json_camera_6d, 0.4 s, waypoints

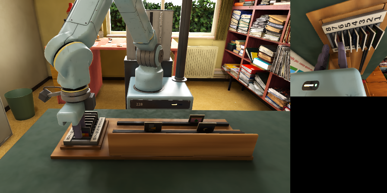R -172 82 511, 0 90 43, -1 -43 90, 25. Base. Camera 355, 2 -91 -42
{"arm": {"position": [-0.172, 0.082, 0.511], "rotation": [-1.000, 0.002, -0.012, -0.012, -0.428, 0.904], "gripper": 0.025}, "base": [0.000, 0.000, 0.000]}

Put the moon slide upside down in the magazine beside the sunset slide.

{"arm": {"position": [-0.170, 0.073, 0.507], "rotation": [-1.000, 0.002, -0.012, -0.012, -0.428, 0.904], "gripper": 0.025}, "base": [0.000, 0.000, 0.000]}
